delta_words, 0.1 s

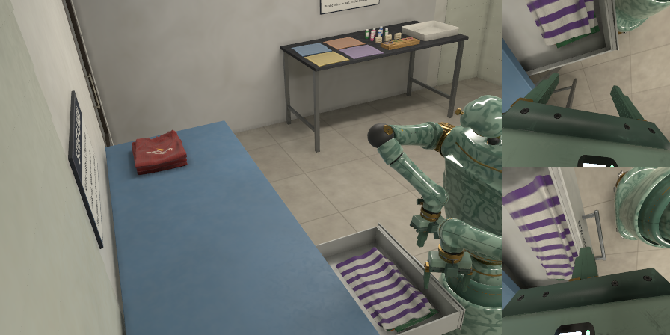R 537 1158 1279, -17 98 -6, 93 18 31, 0. L 498 1053 966, 1 100 0, 98 -1 -18, 97. Base. Camera 1986, -5 51 86, 100 9 0

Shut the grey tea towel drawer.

R right 1 down 7 tipaway 0 L right 2 up 1 near 3 cw 1 open 8 B500500500
